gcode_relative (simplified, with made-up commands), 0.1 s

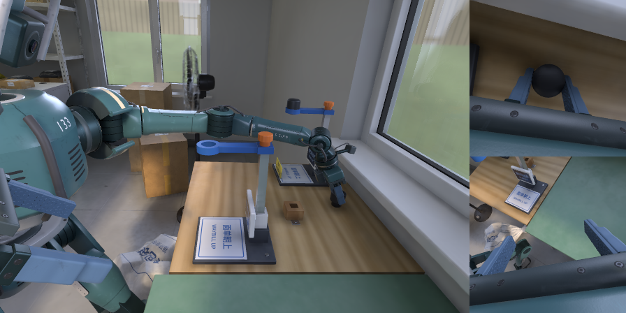R 378 -132 283, 30 68 -67, 90 -43 -3, 110. L 660 530 36, 40 18 -90, 41 -91 0, 44. Base. Camera 611 -281 478, -33 86 -40, 93 37 4

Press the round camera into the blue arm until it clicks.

T2 G91 G1 X-0.5 Y-0.1 Z5.1 A0.0 B0.0 C0.0 S33.9
